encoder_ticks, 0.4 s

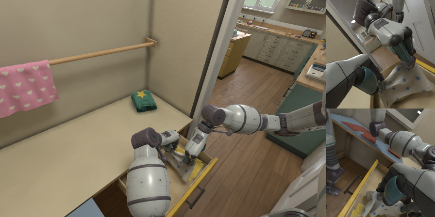R joints 17 42 -38 128 61 -72 -36, 364 -69 865, 0 0 -100, 5 100 0, 0, tips 19 44 153, 30 61 154, 9 62 155. L joints 25 21 -35 105 71 -72 -55, 483 -71 855, -1 -29 -96, 5 96 -29, 0, tips 23 -47 154, 31 -66 156, 6 -60 154. Torso joints 563. Base. Camera 226 414 1526, 46 -64 -61, -75 -65 12
2240,2528,1620,3500,2741,1226,1636,0,19,44,153,30,61,154,9,62,155,2329,2291,1646,3240,2855,1233,1425,0,23,-47,154,31,-66,156,6,-60,154,563,0,0,2048

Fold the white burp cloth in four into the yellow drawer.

2219,2561,1647,3500,2774,1239,1608,0,26,83,136,28,36,141,7,50,148,2324,2265,1640,3224,2857,1255,1416,0,26,-87,135,29,-39,142,7,-49,148,564,0,0,2048
